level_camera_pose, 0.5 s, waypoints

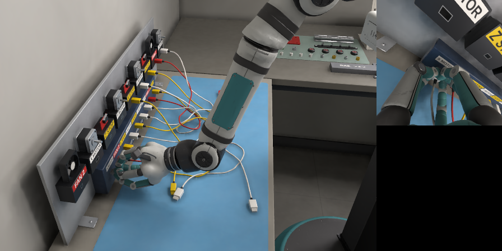R -186 631 674, -90 39 19, 30 25 92, 7, tips 0 -8 142, 1 1 138, 6 9 143, -1 15 143, -8 -12 142. Camera 688, -1 59 81, 100 1 0
R454658419410539519530525592007t500500500i500500500m500500500r500500500l500500500

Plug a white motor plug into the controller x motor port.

R450658420410538519530525592037t500527475i470509463m475466455r518461455l534525456
